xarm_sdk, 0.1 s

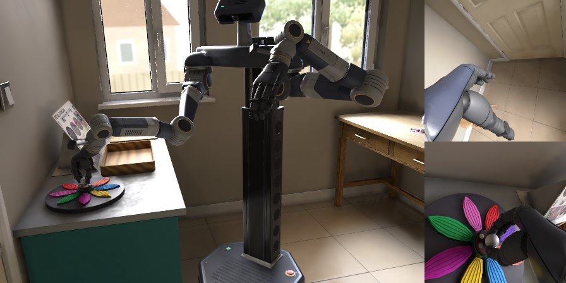R 619 -325 68, 0 1 -100, 9 -100 -1, 19, tips 15 30 124, 24 65 125, 6 64 125, -10 42 56, -22 41 51. L 395 299 343, 0 0 -100, -100 0 0, 96, tips 15 12 123, 21 -106 124, 4 -106 125, -13 -107 122, -28 -104 102. Base. Camera 1259 787 547, -75 -59 -28, -61 79 -4
right.set_servo_cartesian([618.6, -324.5, 67.6, -179.6, 0.1, 5.2])
right.set_gripper_position(168)
right.move_thumb(14.7, 30.3, 124.0)
right.move_index(23.6, 64.6, 125.0)
right.move_middle(6.1, 63.9, 124.6)
right.move_ring(-10.4, 42.1, 56.2)
right.move_little(-21.8, 41.2, 50.9)
left.set_servo_cartesian([394.7, 299.0, 343.1, 180.0, -0.1, -90.0])
left.set_gripper_position(850)
left.move_thumb(15.1, 12.0, 123.1)
left.move_index(21.1, -105.7, 124.2)
left.move_middle(4.0, -106.2, 125.3)
left.move_ring(-12.5, -106.9, 121.5)
left.move_little(-28.1, -104.4, 102.2)
base.move(0.0, 0.0, 0.0)

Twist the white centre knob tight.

right.set_servo_cartesian([618.6, -325.6, 68.1, -180.0, 0.6, -16.3])
right.set_gripper_position(37)
right.move_thumb(16.5, 42.4, 120.7)
right.move_index(22.8, 59.1, 123.4)
right.move_middle(5.9, 58.6, 123.3)
right.move_ring(-10.6, 42.4, 55.9)
right.move_little(-21.3, 41.2, 50.8)
left.set_servo_cartesian([394.8, 298.7, 343.1, 179.9, -0.1, -90.0])
base.move(-0.1, 0.0, 0.0)
